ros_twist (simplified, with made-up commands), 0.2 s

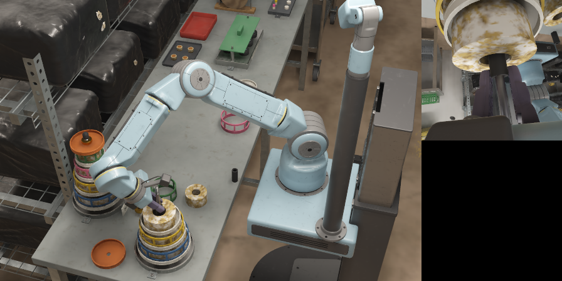R 391 353 195, -50 -29 -82, 50 -87 1, 19. Base. Camera -85 1289 1382, 24 -70 -68, -95 -30 -3

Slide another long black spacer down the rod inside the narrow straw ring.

twist: {linear: {x: 0.001, y: 0.000, z: -0.034}, angular: {x: 0.00, y: 0.00, z: 0.00}}
gripper: {position: 0.009}
cmd_vel: {linear: {x: 0.000, y: 0.000}, angular: {z: 0.00}}
